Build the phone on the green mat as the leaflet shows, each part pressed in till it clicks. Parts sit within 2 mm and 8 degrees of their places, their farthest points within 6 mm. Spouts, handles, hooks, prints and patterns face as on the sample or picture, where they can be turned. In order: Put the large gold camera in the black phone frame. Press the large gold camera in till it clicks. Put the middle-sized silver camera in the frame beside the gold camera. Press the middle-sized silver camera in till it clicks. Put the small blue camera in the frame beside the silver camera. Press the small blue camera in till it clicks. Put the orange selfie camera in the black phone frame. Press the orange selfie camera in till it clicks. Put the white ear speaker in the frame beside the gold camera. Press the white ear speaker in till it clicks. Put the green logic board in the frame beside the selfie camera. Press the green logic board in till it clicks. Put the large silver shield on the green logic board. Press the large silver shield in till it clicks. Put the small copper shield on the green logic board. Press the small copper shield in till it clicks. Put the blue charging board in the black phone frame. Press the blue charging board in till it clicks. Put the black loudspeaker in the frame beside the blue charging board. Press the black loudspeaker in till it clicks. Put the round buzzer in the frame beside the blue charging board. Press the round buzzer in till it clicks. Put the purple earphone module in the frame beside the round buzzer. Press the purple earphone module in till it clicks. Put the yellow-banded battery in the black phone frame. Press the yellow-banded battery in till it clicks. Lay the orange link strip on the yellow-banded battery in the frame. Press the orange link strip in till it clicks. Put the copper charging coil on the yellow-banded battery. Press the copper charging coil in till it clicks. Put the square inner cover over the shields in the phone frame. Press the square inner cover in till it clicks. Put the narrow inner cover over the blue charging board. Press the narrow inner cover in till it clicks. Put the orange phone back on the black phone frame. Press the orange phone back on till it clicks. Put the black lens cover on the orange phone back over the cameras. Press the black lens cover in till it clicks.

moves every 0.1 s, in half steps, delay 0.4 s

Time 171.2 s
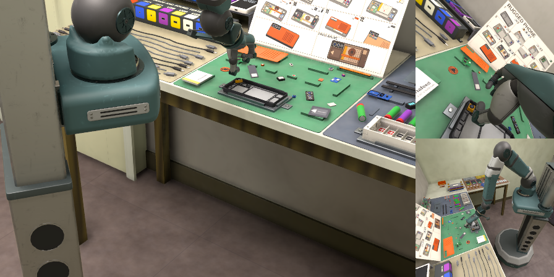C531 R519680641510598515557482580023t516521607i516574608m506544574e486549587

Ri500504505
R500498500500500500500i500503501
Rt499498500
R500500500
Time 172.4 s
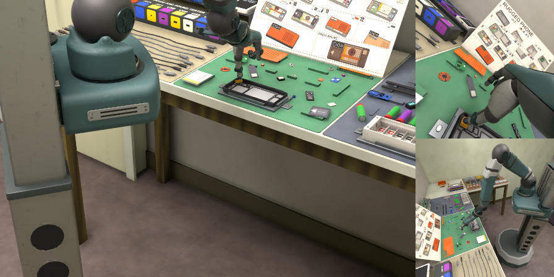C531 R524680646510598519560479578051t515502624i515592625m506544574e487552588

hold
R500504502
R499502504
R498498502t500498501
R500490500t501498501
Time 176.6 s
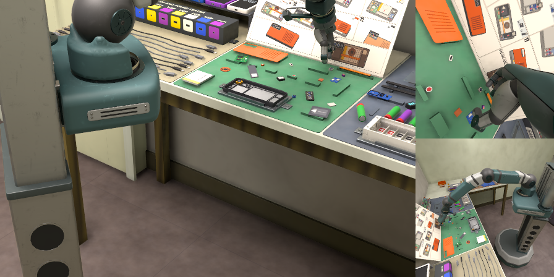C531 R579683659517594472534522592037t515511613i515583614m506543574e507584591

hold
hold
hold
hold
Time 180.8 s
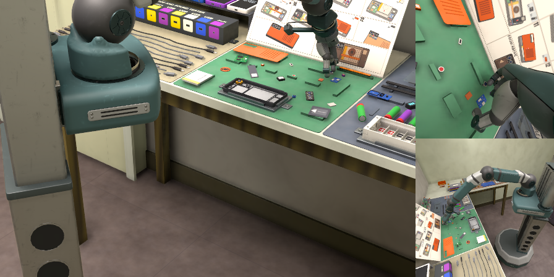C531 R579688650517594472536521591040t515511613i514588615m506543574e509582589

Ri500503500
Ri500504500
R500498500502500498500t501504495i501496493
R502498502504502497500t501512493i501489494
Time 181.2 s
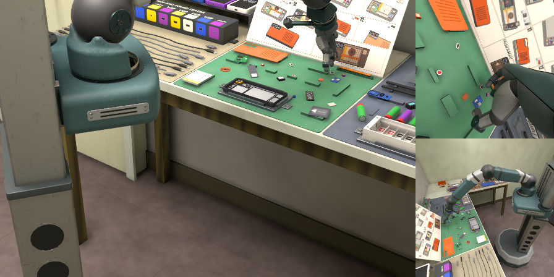C531 R578684651517594471535521591035t515511613i516579614m506543574e508579588

R505498503505502495500t501512494i501489495
R507500505509502492500t501509497i501491499
R507500505509504492500t501509499i501489500
R505500505509504494500t501507500i500495500
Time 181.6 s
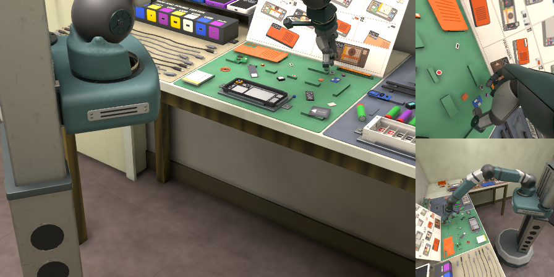C531 R578684651518594472535520591033t516513611i516578610m506543574e508579588

R505500505509502492500t501505500i501495500
R505500505509502492500t500501500i500498499
R505500505509504492500t500501498i501492497m500500498
R509500507511504492500t500501500i500498500m499500500
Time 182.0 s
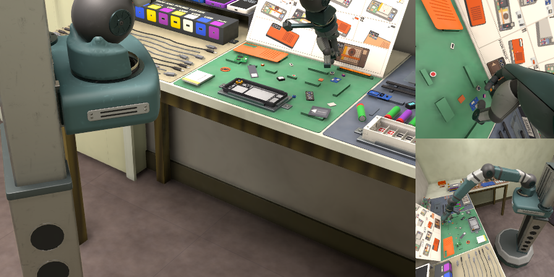C531 R580684652522595477538513591013t517526606i517565608m506543574e508578588

R512502510509502492500t500503500i500500501m500500501
R514508512507502495500t501506498i501496498m500500499
R515514514507502495500t500502500i500501500m500501500
R512516510
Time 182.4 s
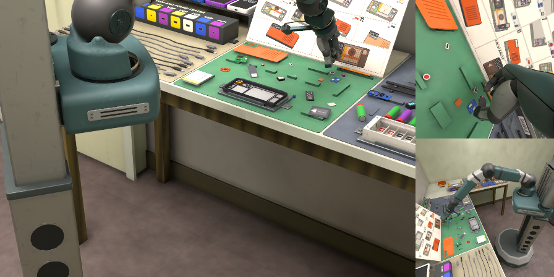C531 R581684654526595483541505591007t517530606i518560606m506543573e508577588

R505516505m500500501
R502510502
R500504500
hold
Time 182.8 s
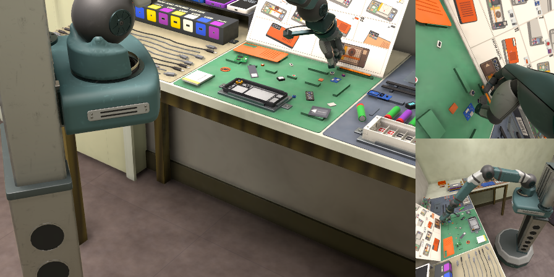C531 R584686656530595488542499591003t518534605i519559607m506544573e508580588

hold
R492512503
R485522507500498500500
R489524504
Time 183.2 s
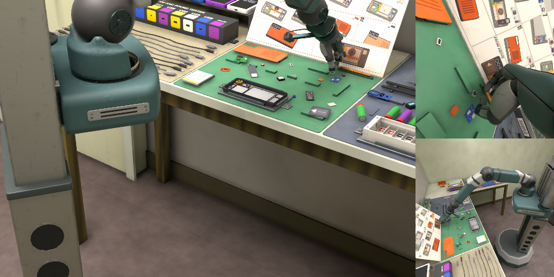C531 R585688657530595488542498591004t517533606i518561607m506544574e509583589

R496516503
hold
hold
hold
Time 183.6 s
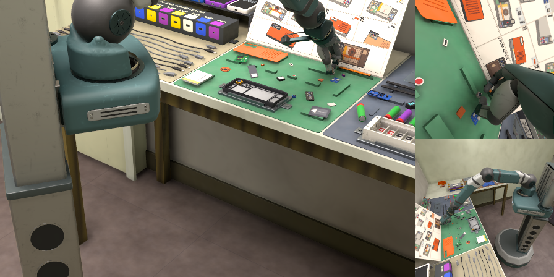C531 R583691657530595488541498591004t517533606i518561607m506544574e509584589

Rt500505500i500496500
hold
Ri500496500
Ri500495500
Rt500499499i500499499
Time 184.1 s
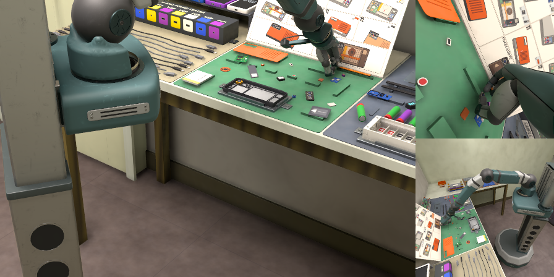C531 R583692658530595488541498591004t517533606i518561607m506544574e509585590

Rt501501498i501497498m500500497
hold
Rt501503498i501497499m500500497
Ri500497499m500500497
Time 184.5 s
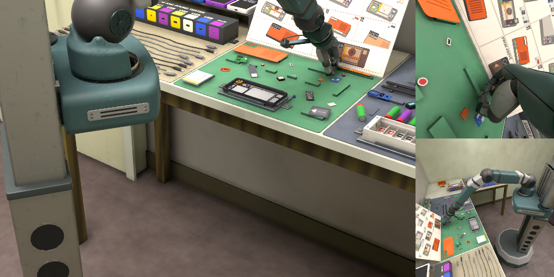C531 R583692658530595488541498591000t517536607i518557608m506543574e509585590

Rm500500497
Rm500500497
R498494498m500500497
R493482495
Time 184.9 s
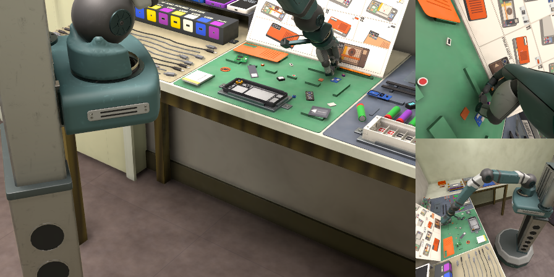C531 R583692658530595488541498591000t518535606i519557607m506544571e509585590

R491480495m500501497
R493486497
R498498498500500500500
hold
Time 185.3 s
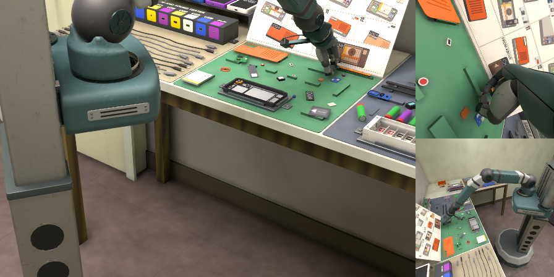C531 R582692657530595488541498591000t518535606i518557608m506544567e509585590

hold
hold
R487498494
R467498485500498500500t500503499
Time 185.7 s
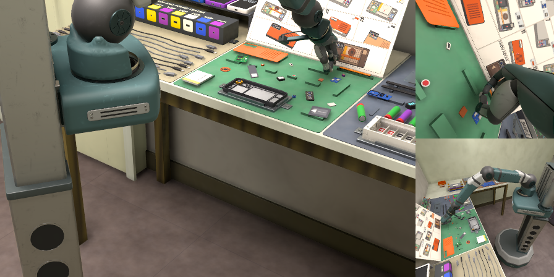C531 R581689657530595488541498591000t518535606i518557608m506545564e508581589

R441498474500496500500m500500501
R423500464500496500500
R421504463500496500500
R432508469500496500500m500500501
R458514481498496500500
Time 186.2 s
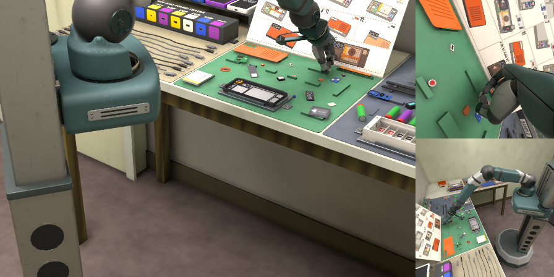C531 R578689656530595489540498591000t518535606i518557608m506545564e507579589

R482516491498500502500t500502499
R495512497504510510500
R500506500509522517500
R502502500512528520500
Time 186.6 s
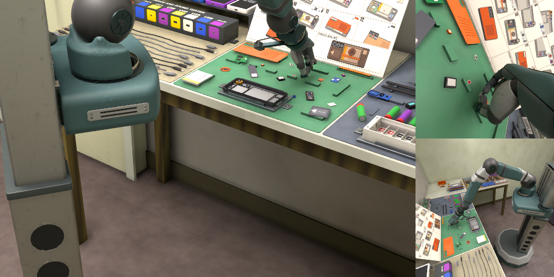C531 R563690649531595490537497593000t518535606i519557608m506545565e502569589

R502502498512528520500
R502502498513528518500
R502502498513528516500i500499500m500500501
R502502498515528516500t500501500
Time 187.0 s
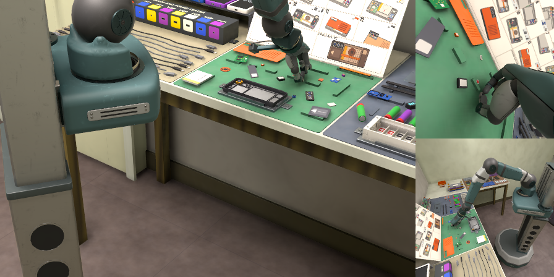C531 R560692648525596491544497590000t517535606i519557607m506544566e502569589

R502502498515526514500t500499500i500501500m500500499
R502502500510516509500t500496500i499504500m500500499
R500500500503506504500t500496501
R500500500t500498500i499504500m500500501
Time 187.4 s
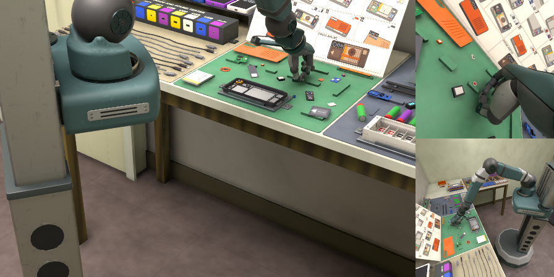C531 R560692648510599497561496579000t517535606i519556607m506544566e503569588

Rm500499504
Ri500502501m500500506
Rm500500506
Rm500499503
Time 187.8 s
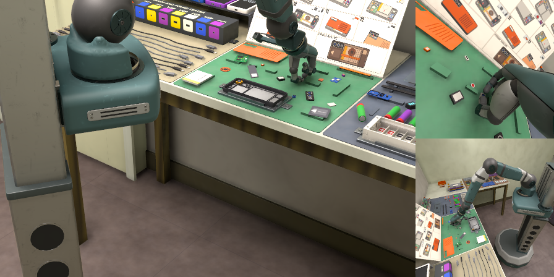C531 R560693648504600503571496570005t517532607i518559607m506544565e504570588

R498500498m500500502
Rt500505500i500495500m500500502
R500498498
Ri501495500
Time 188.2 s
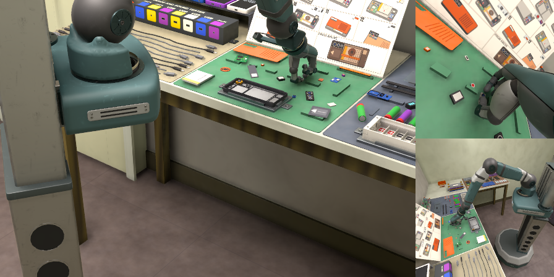C531 R560693648504600502571496570006t517532606i518562608m506544571e504570588

Ri501495500
Rt501498499i501498499
Rt501500498i500497497m500500497
Rt501501498
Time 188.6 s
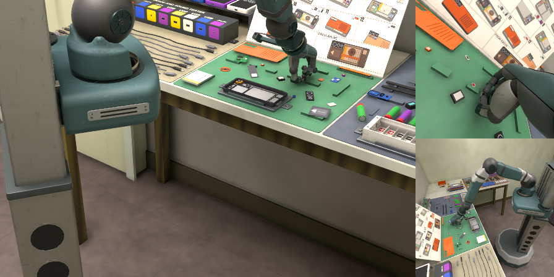C531 R560693647504600502571496570001t517535606i518559608m507543574e504569588

Rt500504498i500497498m500500497
Ri500497499m500500497
Rm500500497
Rm500500497
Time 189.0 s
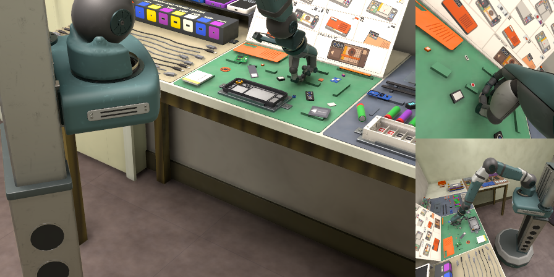C531 R560693647504600502571496570001t518534606i519556608m507544573e504569588

R500498500m500500497
R500492500
R498482498m500500497
R493472495
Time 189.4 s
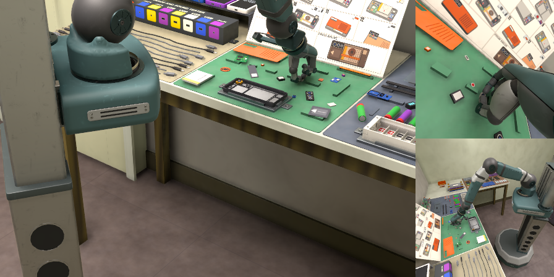C531 R560693647504600502571496570001t517535606i519557608m507544569e504569588

R491474493
hold
hold
hold
